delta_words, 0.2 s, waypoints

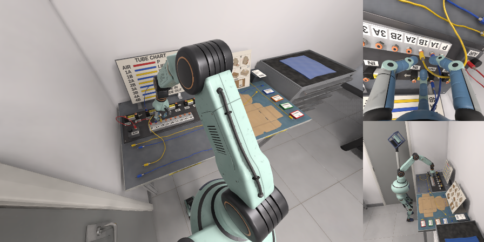R -138 609 498, -17 99 -2, -98 -17 -9, 28, tips 0 -22 147, 19 11 146, -19 11 146. Base. Head -20 53. Camera 709, 0 80 60, 100 0 0

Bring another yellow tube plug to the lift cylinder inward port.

R up 47 near 5 tipaway 0 close 1t500500500i500500500m500500500 B500500500
